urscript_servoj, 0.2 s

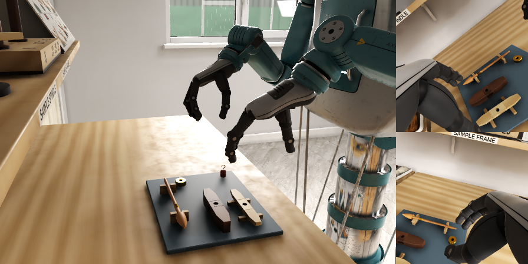R joints 9 12 -31 124 9 -75 52, 407 -25 171, 4 52 -85, 100 -5 1, 41, tips 15 19 124, 23 75 125, 6 75 125. L joints 28 51 -59 139 13 -84 78, 355 168 154, 1 -14 -99, -100 -8 0, 96, tips 15 12 123, 24 -105 124, 6 -106 125. Torso joints 399. Base. Camera 582 716 388, -18 -93 -33, -98 19 1
servoj([0.1598, 0.2017, -0.5494, 2.1700, 0.1590, -1.3064, 0.9047]) # right
rq_move(146) # right
set_thumb([0.015, 0.019, 0.124]) # right
set_index([0.023, 0.075, 0.125]) # right
set_middle([0.006, 0.075, 0.125]) # right
servoj([0.4936, 0.8914, -1.0218, 2.4214, 0.2264, -1.4692, 1.3685]) # left
rq_move(0) # left
set_thumb([0.015, 0.012, 0.123]) # left
set_index([0.024, -0.105, 0.124]) # left
set_middle([0.006, -0.106, 0.125]) # left
set_torso([0.399])
set_base([0.000, 0.000, 0.0000])

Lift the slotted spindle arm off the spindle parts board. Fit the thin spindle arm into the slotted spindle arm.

servoj([0.3379, 0.1798, -0.7574, 2.0232, 0.1256, -1.3121, 1.0062]) # right
rq_move(143) # right
set_thumb([0.015, 0.018, 0.124]) # right
set_index([0.023, 0.076, 0.125]) # right
set_middle([0.006, 0.076, 0.125]) # right
servoj([0.4934, 0.8923, -1.0212, 2.4222, 0.2274, -1.4686, 1.3688]) # left
set_index([0.023, -0.106, 0.124]) # left
